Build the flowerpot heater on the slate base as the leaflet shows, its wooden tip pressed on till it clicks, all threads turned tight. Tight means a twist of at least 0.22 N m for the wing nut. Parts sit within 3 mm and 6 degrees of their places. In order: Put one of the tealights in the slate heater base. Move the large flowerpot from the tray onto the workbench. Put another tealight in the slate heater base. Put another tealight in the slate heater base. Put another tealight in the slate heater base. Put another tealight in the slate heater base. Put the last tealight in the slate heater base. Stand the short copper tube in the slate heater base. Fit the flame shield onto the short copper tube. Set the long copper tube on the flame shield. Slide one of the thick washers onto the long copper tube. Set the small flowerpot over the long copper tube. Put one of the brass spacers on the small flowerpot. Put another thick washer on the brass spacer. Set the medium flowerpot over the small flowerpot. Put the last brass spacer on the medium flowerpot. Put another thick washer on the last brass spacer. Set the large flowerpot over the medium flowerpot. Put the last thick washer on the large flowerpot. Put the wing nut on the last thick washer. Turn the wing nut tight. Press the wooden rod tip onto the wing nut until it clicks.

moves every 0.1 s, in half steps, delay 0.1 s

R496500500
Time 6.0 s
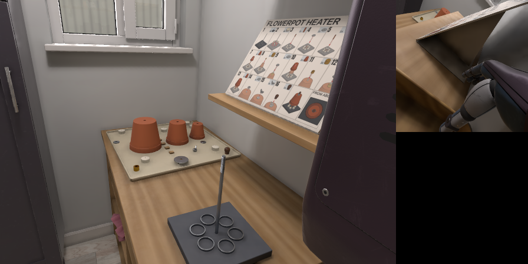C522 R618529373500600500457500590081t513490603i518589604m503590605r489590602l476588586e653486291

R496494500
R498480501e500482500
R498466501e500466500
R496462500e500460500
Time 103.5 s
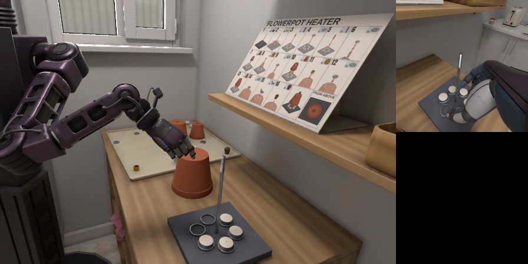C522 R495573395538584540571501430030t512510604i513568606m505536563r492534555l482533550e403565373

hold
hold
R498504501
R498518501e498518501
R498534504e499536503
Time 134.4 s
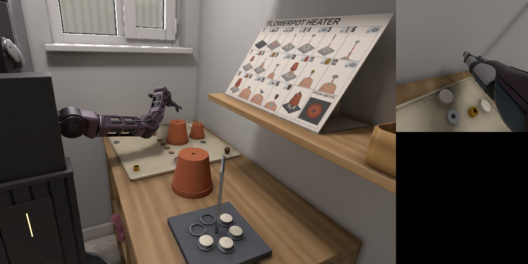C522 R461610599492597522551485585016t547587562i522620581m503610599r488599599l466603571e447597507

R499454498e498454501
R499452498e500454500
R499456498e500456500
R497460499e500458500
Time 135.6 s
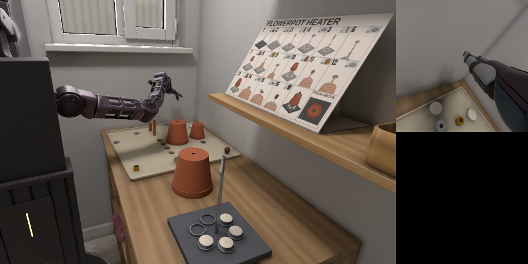C522 R461593599492597522551485585016t547587562i522620581m503610599r488599599l466603571e447579507

Ri499499502
Ri498499502
Ri498499502
Ri499498502
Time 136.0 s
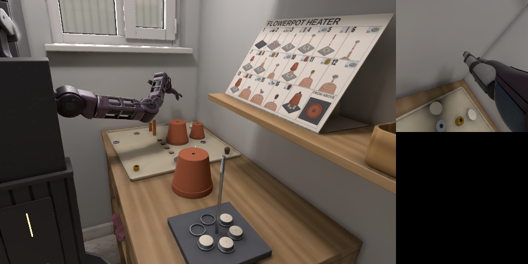C522 R461593599492597522551485585015t547587562i521620583m503610599r488599599l466603571e447579507

Ri500497503
hold
Ri500498502
hold
Ri500498502
hold
Ri500498502
hold
Ri500498502
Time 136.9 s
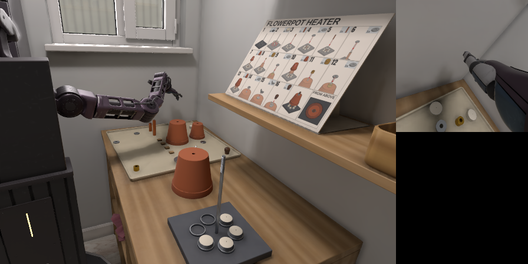C522 R461593599492597522551485585012t547587562i520614589m503610599r488599599l466603571e447579507

R503504498499500498500
R514518497498502497500i500498502
R528534493497502490500
R541550491497502486500i499498502
R547560489496502484500i499496503
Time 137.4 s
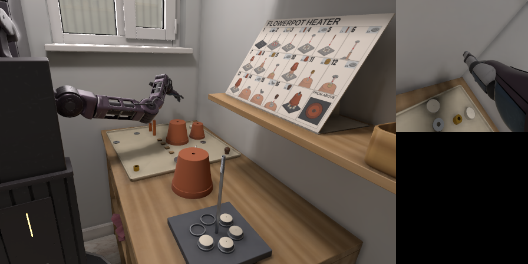C522 R464597598495598520551485585011t547587562i520612591m503610599r488599599l466603571e447580506

R551562489493502483500i499496503
R551564489493502483500i500496503
R551564489495502482500
R551564489495502482500
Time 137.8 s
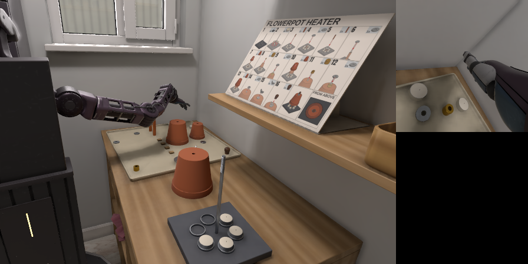C522 R475610596506598516550483585009t547587562i519607594m503610599r488599599l466603571e446584505

R551562489495502482500i500497502
R545556490496502484500
R535542492497502486500i500497502
R522526494
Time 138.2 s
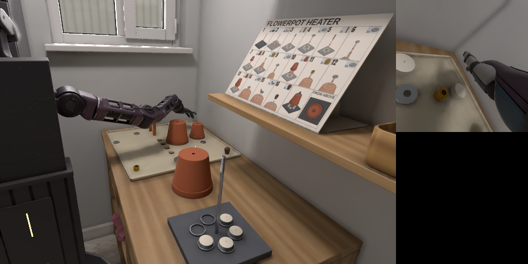C522 R487623595518598512549480585008t547587562i519604597m503610599r488599599l466603571e445586506

R510510497500500496500i500498502
Ri500497502
R496498498i499496502
Ri500499501
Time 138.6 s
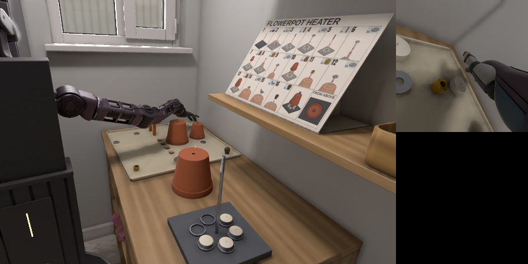C522 R490627594522597511548479585006t547587562i519601599m503610599r488599599l466603571e443586507

Ri500499500
R499500498
R501508502i500499501
R501518506i500498501
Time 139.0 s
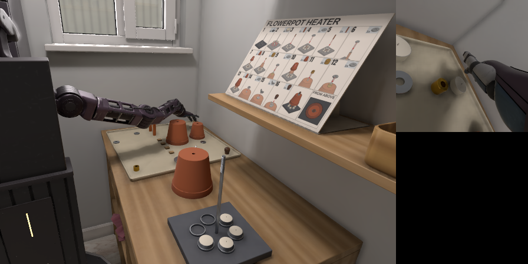C522 R490627594522597511548479585005t547587562i519598600m503610599r488599599l466603571e443586507

R499524507i500498501
R501528506i500501500
R501524502i499500500
R497518499i499500500
